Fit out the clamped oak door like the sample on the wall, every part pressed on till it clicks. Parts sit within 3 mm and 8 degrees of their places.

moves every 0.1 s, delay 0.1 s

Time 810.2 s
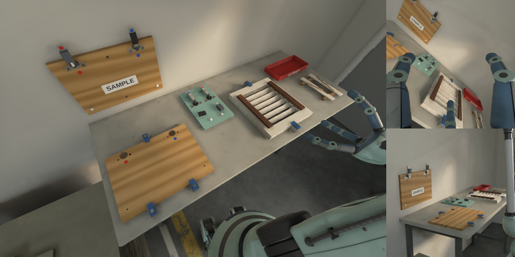C556 R598591317440506580578479560142t500418647i571541647m429541647e588515262

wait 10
B501498503
B505493511
B509486522
B514479533
B517474541
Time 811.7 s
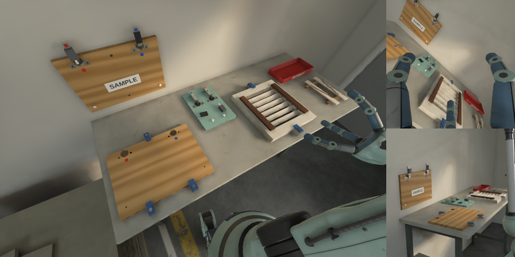C556 R598591317440506580578479560142t500418647i571541647m429541647e588515261

B520470547
B521468550
B521468550
B521469550
B519472544
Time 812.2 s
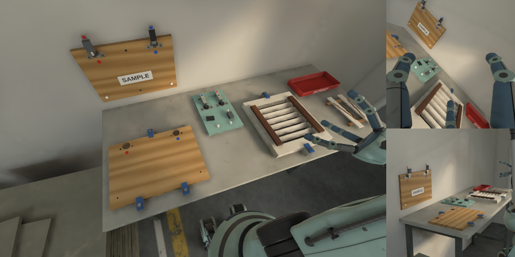C556 R598591317440506580578479560142t500418647i571541647m429541647e588515262

B516477537
B512482529
B507489518
B503495508
hold
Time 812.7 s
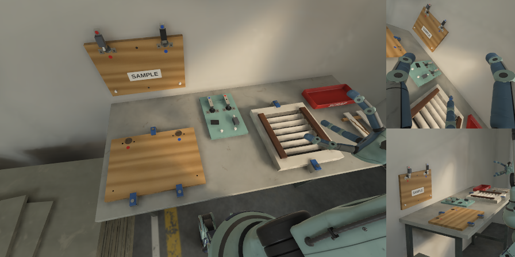C556 R598592316440506580578479560142t500418647i571541647m429541647e587515261

hold
hold
hold
R499503507497496494500t500505500i495497500m505497500
R496506513494492488500t500512500i490494500m510494500
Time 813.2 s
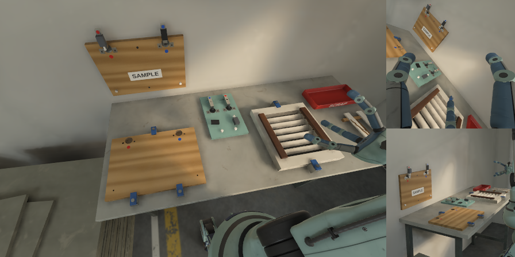C556 R598592317440507580577479560142t500418647i571541647m429541647e588515262

R493508520491488481500t500511500i490494500m510494500
R492509525490486476500t500509499i491495499m509495499
R493509527490485473500t500506500i491495500m509495500
R493509527490485471500t500505500i490495500m510495500
R493507527491486470500t500506500i490494500m510494500
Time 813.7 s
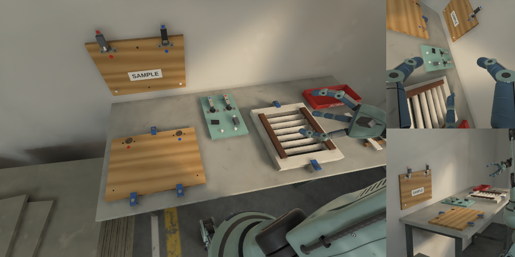C556 R594597327433541561551466579115t500433647i556532647m444532647e577512265

R493506527493486470500t500507500i490494500m510494500
R494505527495486471500t500508500i490494500m510494500
R493505528496486470500t500508500i490494498m510494498
R492505529498485470500t500508500i490494494m510494494
R489505531499484471500t500509500i490494490m510494490
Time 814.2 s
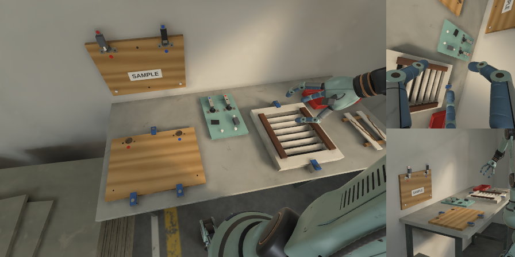C556 R590603343458584536500461592081t500445647i539522646m461522646e564509265

R486507534500483472500t500509500i489494488m511494488
R482511536501481473500t500512495i491495492m509495492
R476518538501480476500t500512490i497498496m503498496
R472523538500480479500t500512488i498499499m503499499
R469528537499481483500t500511491m501499499
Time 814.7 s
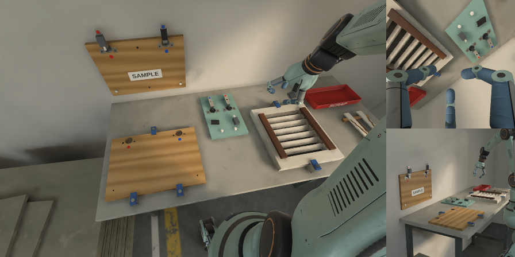C556 R582610362493596527451473583049t500463639i526515633m474515633e559510270

R468531535497483487500t500504500i495497498m504497498
R470535532496487491500t500495505i499499500m501499500
R472538530495490494500t500498500
R474539529494493496500t500503496
R475540530493496498500t500505495
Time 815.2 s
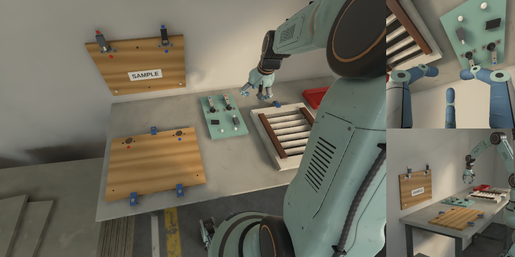C556 R566628380505598520427491567043t500467636i524514633m476513633e556520291

R478540530493499500500t500500498i499499499m501500499
R480541531493502501500t500502499i500501500m500501500
R482539531493506503500
R483537531493508504500m499500500
R488528526495507504500
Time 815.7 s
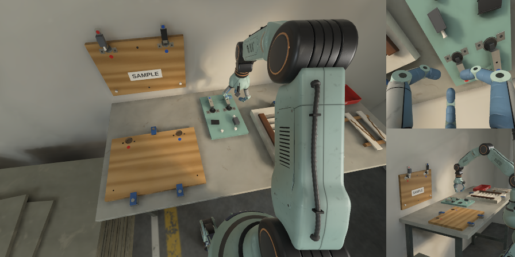C556 R554650396505600505429500571040t500472633i524514633m476514632e552542315

R491519518497506504500
R495509509499503503500
R499503502500501502500
hold
hold
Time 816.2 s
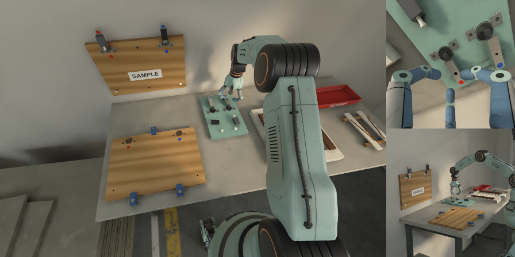C556 R551657403500600500434500576040t500472633i524514633m476514632e551556325

R499504498
R498509497
R498512497
R498514498
R499514499
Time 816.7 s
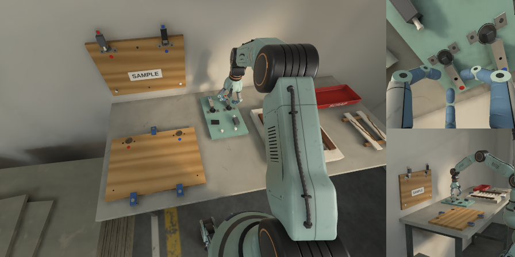C556 R550661401500600500434500575040t500472633i524514633m476514632e551557325

R500512500i500499500
R500509500t500503499i497497498m503498499
R500506499t500501500i500499500m500501500
R500503500t500502499i497498499m503499499
Rt500499501i500501501m500500501
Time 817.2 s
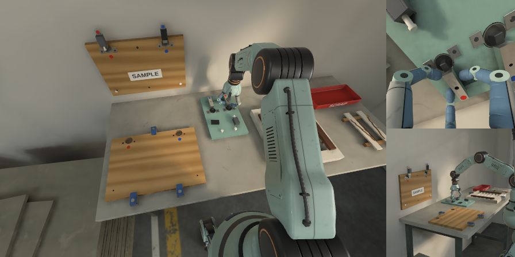C556 R550666401500600500434500575037t500474632i523513632m477513632e551559326

Rt500501499i498499499m503498499
Rt500504501i497498501m503498501
Ri496498500m504498500
Rt500504501i496498501m504498501
Rt500504500i496498500m504498500
Rt500504500i500500501m504498500
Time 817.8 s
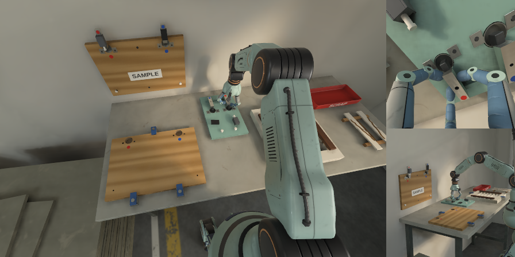C556 R550666401500600500434500575028t500478633i519511633m481511633e551559326

Rt500504500i501500500m499500500
Rt500504499
Rt500500499i498499499m501500499
Rt500501498i495497497m505498498
Rt500503497i492495496m508496496
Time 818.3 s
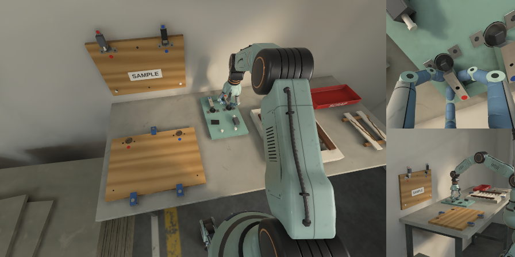C556 R550666401500600500434500575025t500482633i519511633m482510633e551559326

Ri494496497m506497498
Rm504498498
Rm504499498
hold
hold
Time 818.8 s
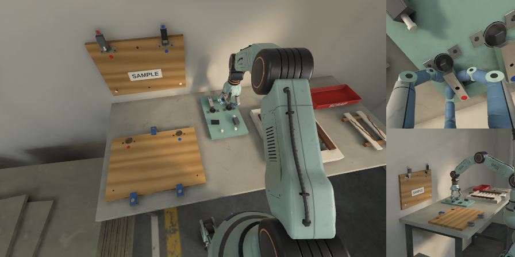C556 R550666401500600500434500575021t500482632i518511633m485507631e551559326

R500490500
R498480499
R491471496501500499500
R482467492502500500500
R470469487505500501500i493496496
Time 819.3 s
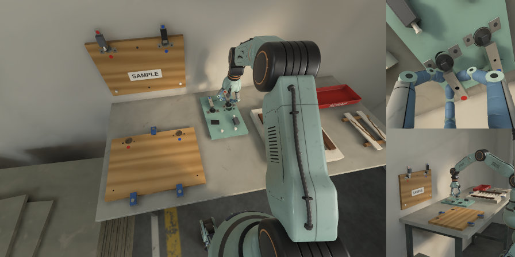C556 R547657400500600501434499575021t500482632i518510633m485507631e550554324

R461474483508500501500m505500498
R455480480510500502500t500504498i492495495m505499497
R453485479510500503500m506499497
R452489480511500504500
R452493480511500505500
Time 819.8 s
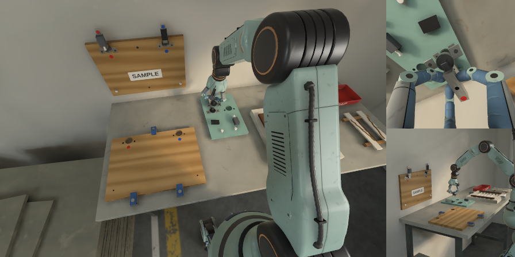C556 R525645391497598519435484574020t500482632i518510632m486506631e542536310

R452496479510500506500m505500497
R452498479509500506500
R451499479507499506500
R451499480504499506500
R451500480501499505500
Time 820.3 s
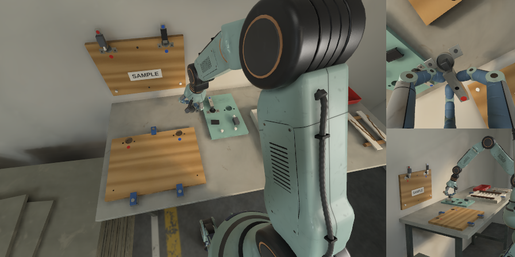C556 R498643380487593535437465569020t500483632i518510632m486506631e533528299

R451500480498499504500
R450500480494499502500
R451500481492499500500
R450501481490499498500m506501498
R451502481489499497500
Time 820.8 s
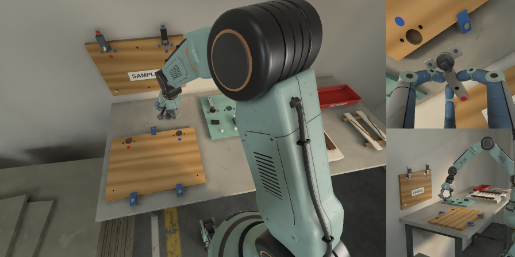C556 R471644369484595527437469572020t500483632i518510632m486506631e522530296

R450503481489500496500
R450505481490500495500
R452509481491500494500
R453512482491500494500
R455516483493499495500
